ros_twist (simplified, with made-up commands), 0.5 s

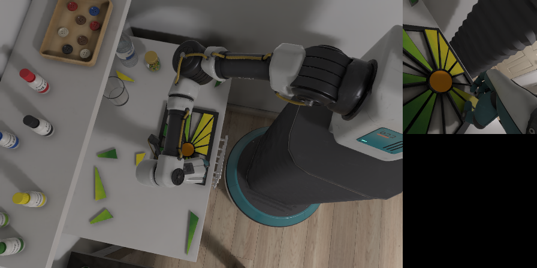R 232 -380 17, 3 7 -100, -61 79 3, 11, tips 17 29 107, 17 66 108, 6 43 74, -10 40 66, -21 39 60. Base. Camera 343 -302 1038, -23 -10 -97, -38 92 -1

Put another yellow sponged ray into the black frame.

twist: {linear: {x: -0.001, y: 0.001, z: 0.048}, angular: {x: 0.00, y: 0.00, z: 0.00}}
gripper: {position: 0.011}
thumb: {thumb_x: 0.000, thumb_y: 0.000, thumb_z: 0.000}
index: {index_x: 0.000, index_y: 0.000, index_z: 0.000}
middle: {middle_x: 0.000, middle_y: 0.000, middle_z: 0.000}
ring: {ring_x: 0.000, ring_y: 0.000, ring_z: 0.000}
little: {little_x: 0.000, little_y: 0.000, little_z: 0.000}
cmd_vel: {linear: {x: 0.000, y: 0.000}, angular: {z: 0.000}}
